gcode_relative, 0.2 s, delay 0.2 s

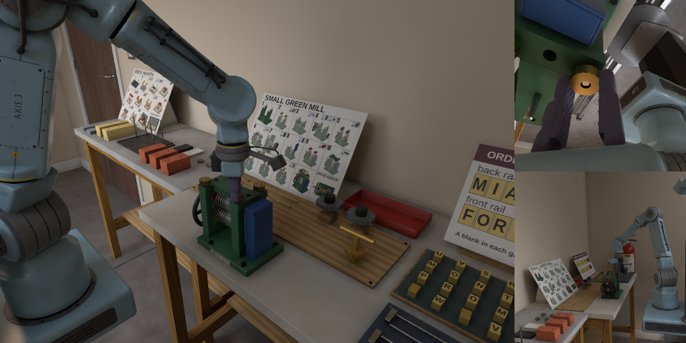R 392 -208 1033, 0 0 -100, -76 -65 0, 24. Base. Camera 0 -670 1369, 64 64 -42, 71 -71 -1

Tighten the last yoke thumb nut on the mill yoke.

G91 G1 X-1.2 Y3.0 Z0.0 A0.0 B0.0 C-11.5 S13.7
